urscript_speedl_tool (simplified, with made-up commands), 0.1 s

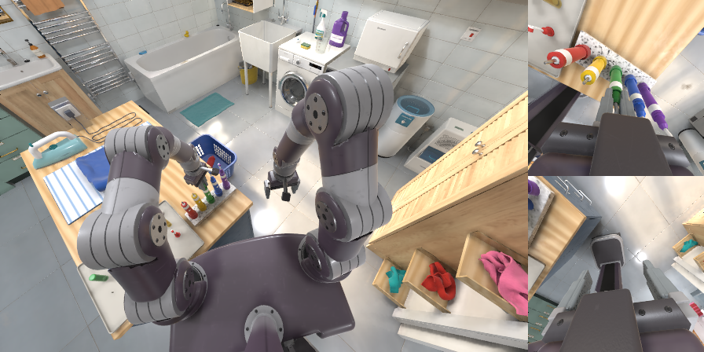R 63 622 331, 0 100 0, 98 0 21, 94. L -276 709 410, -1 100 0, 34 0 94, 15. Base. Camera 893, 0 84 54, 100 0 0

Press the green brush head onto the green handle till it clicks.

right: speedl(in_tool([0.012, -0.004, 0.003, 0.00, 0.00, 0.00]), a=5)
right: rq_move(0)
left: speedl(in_tool([0.011, 0.006, -0.089, 0.00, 0.00, 0.00]), a=5)
left: rq_move(255)
set_base([0.000, 0.000, 0.00])
